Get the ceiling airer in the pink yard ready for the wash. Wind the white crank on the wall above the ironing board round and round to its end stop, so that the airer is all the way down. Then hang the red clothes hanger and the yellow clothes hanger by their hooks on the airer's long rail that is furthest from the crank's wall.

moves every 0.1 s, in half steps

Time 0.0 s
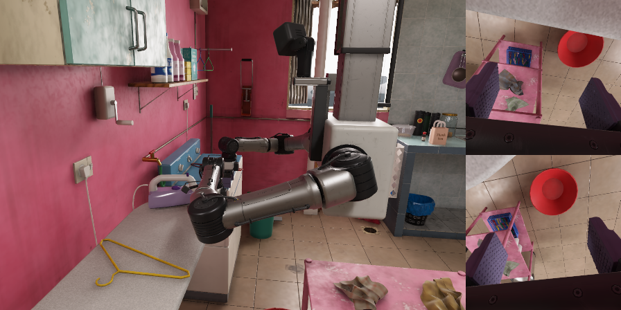C514 R498630608500600500513500599094e568592650 L486630522500600500513500599094e489592441

R500500500500500500495
R498492509502502507500
R496478525507504518486
R494458548513506533500
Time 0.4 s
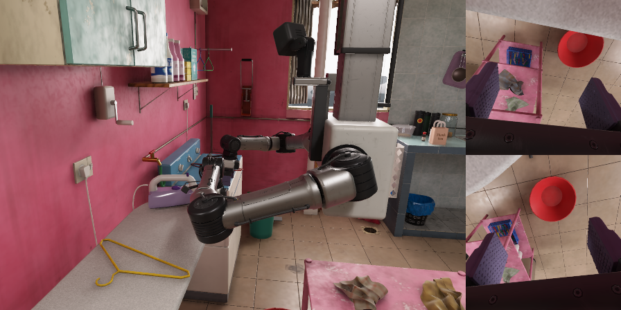C514 R498627611492600503515498599090e570591651 L486630522500600500513500599094e489592441

R492442567517508543477
R492432577521510551500
R491428578522512554486
R491426578520512556500
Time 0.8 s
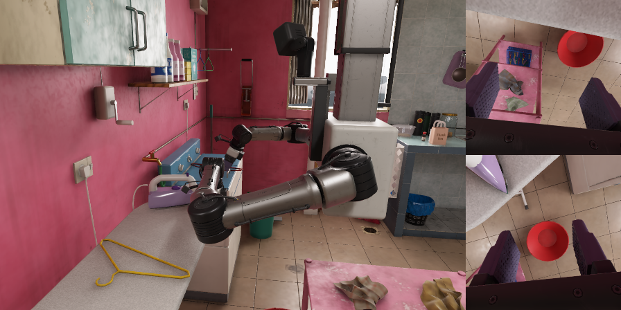C514 R496613627457588519525491596062e585579656 L486630522500600500513500599094e489592441

R491426578519510555492
R491424581522510554500
R490424583522510554500
R489426584522510554500
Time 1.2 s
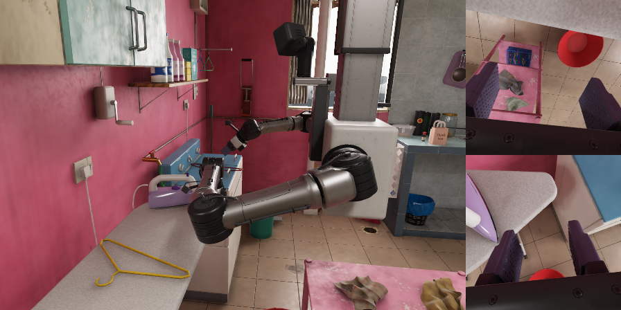C514 R494599642432566533535488593054e601564657 L486630522500600500513500599094e489592441

R486426590520512556500
R484424596520512556500
R482424599522510554497
R481424601522510554500
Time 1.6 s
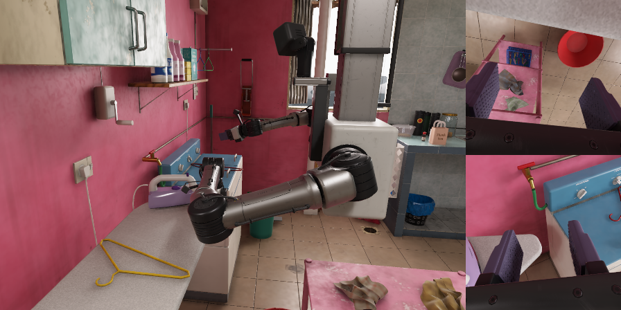C514 R490581664415524547547491588054e608556656 L486630522500600500513500599094e489592441

R482426602522512554500
R483430595518512552500
R486436585518510546500
R490452566515508537500
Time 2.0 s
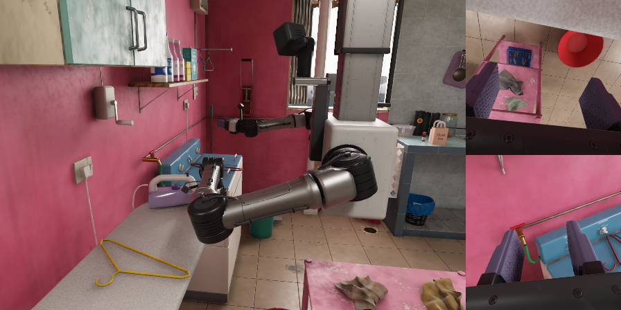C514 R487569681416492554554497584051e606559656 L486630522500600500513500599094e489592441

R494468544511506526500
R497484520505504514500
R500494507
R500498503
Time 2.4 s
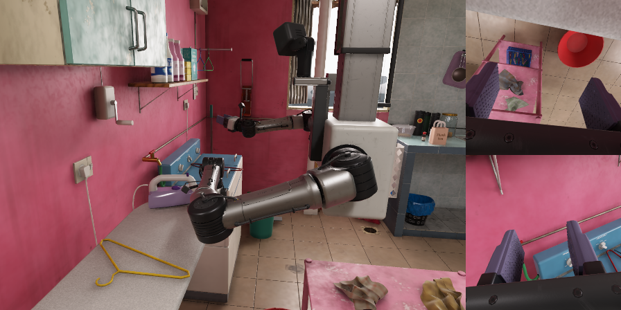C514 R486564687419479555557500582051e604562657 L486630522500600500513500599094e489592441

hold
hold
B500501504
B500505515
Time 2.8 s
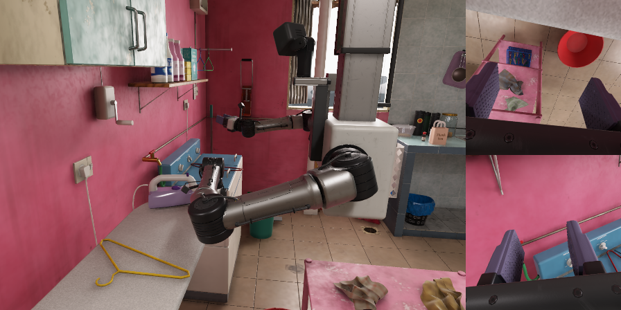C514 R486564687419479555557500582051e604562657 L486630522500600500513500599094e489592441

B500510531
B500516547
B501520559
B502522567
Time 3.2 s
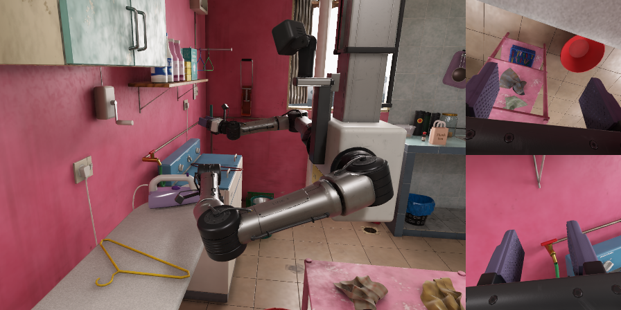C514 R459564662412480543544500590051e584562651 L483630499500600500498500600094e497592422

B503524572
B504524575
B506523573
B506521567
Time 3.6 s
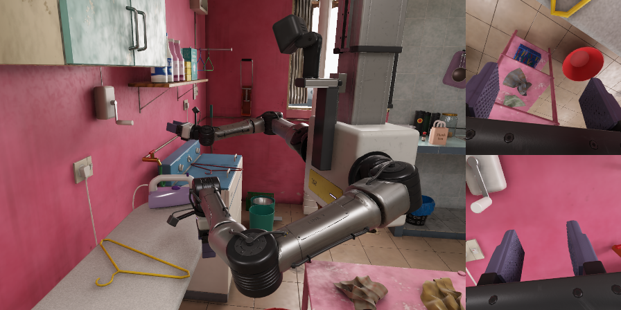C514 R426564619405480524524500597051e551562635 L484630465500600500477500597094e514592393

B506518557
B506514544
B504509530
B502504515
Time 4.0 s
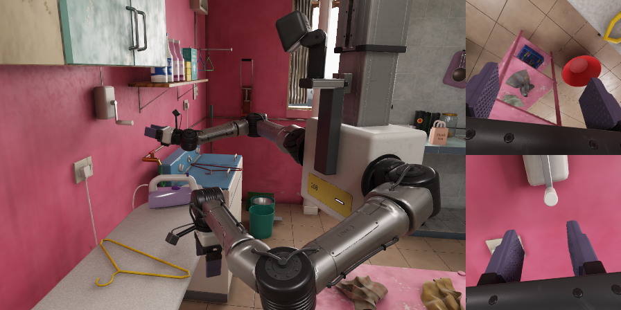C514 R411564592403479512513500599051e531562621 L487630446500600500466500594094e527592377

hold
hold
hold
hold
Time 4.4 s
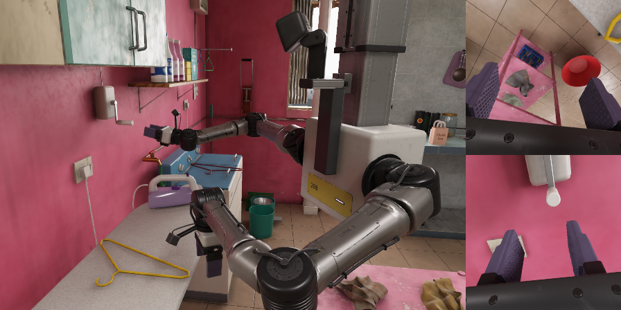C514 R411564593403480512512500599051e530562621 L487630447500600500466500594094e527592376

hold
hold
hold
R482494507
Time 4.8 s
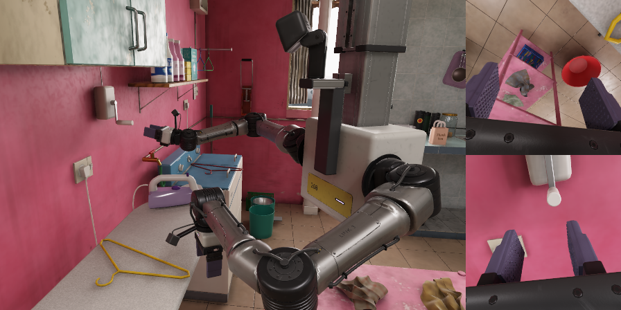C514 R411564593403480512512500599051e530562620 L487630447500600500466500594094e528592376

R461486515500500500496
R437478523
R425474526500502500493
R421476525
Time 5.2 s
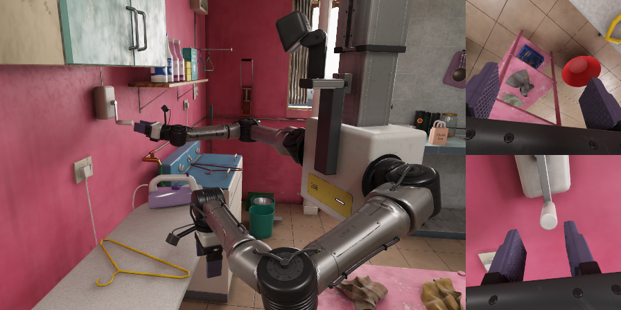C514 R397559597403480513513500599044e522568617 L487630447500600500466500594094e528592376

R423480522499500502495
R434486517
R447492510
R466496505
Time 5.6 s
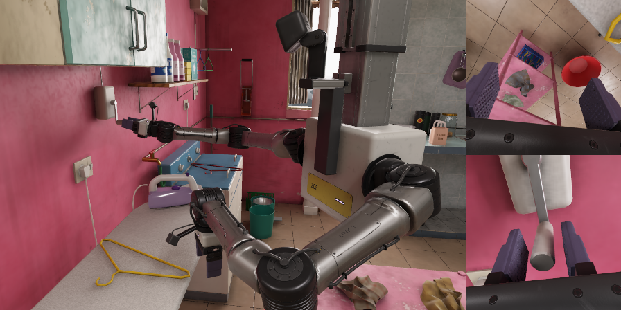C514 R384557600403479512512500599041e510575609 L487630447500600500466500594094e528592376

R480498503
R490500503
hold
R500500500
R500500500500500500493
R500500500
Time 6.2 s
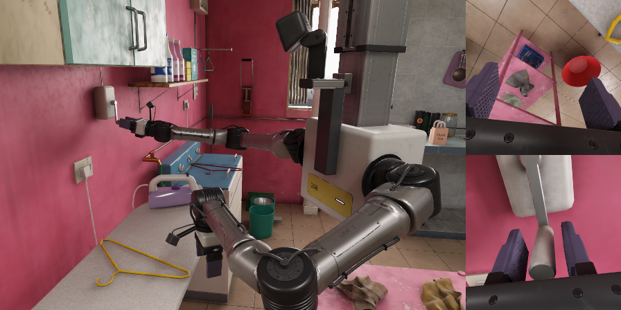C514 R383557601403479512513500599041e508576607 L487630447500600500466500594094e528592376

hold
hold
R500500500500500500493
hold
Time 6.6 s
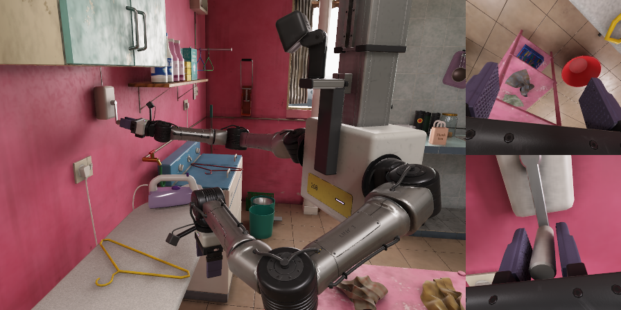C514 R382557601403479512513500599030e508576607 L487630446500600500466500594094e528592376

R500500500500500500493
hold
R500500500500500500493
hold
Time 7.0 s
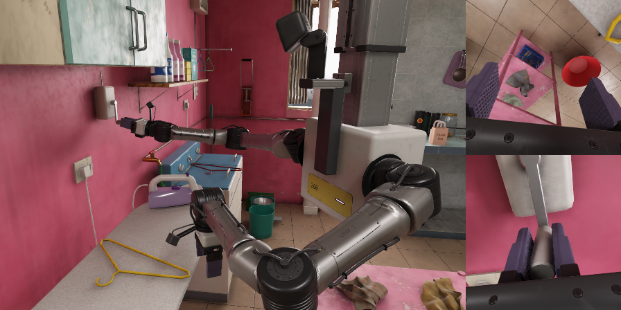C514 R382557601403479513513500599022e508576607 L487630447500600500466500594094e528592376

R500500500500500500493
R500500500500500500504
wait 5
R503498520
R506494542
R510478573
